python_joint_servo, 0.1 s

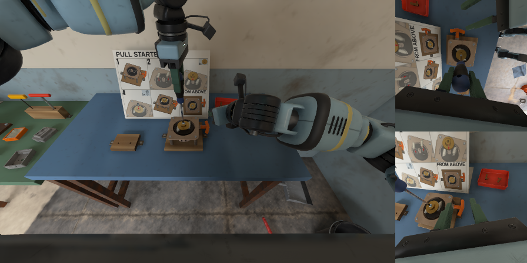R joints 105 37 -78 122 -144 75 65, 563 -71 156, 74 28 -62, 35 -94 0, 40. L joints 143 12 -100 68 113 -94 137, 573 56 257, 0 0 -100, -99 15 0, 33. Torso joints 375. Base. Head 0 50. Camera 203 0 472, 64 0 -76, 0 -100 0
right.servo_j([1.830, 0.642, -1.357, 2.134, -2.522, 1.314, 1.143])
right.gripper.move(0.040)
left.servo_j([2.490, 0.210, -1.744, 1.195, 1.974, -1.637, 2.390])
left.gripper.move(0.033)
torso.move(0.375)
base.move(0.000, 0.000, 0.000)
head.move(-0.001, 0.871)

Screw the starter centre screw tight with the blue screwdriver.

right.servo_j([1.828, 0.641, -1.359, 2.133, -2.524, 1.313, 1.143])
left.servo_j([2.466, 0.217, -1.710, 1.206, 1.945, -1.654, 2.020])
left.gripper.move(0.024)
torso.move(0.376)
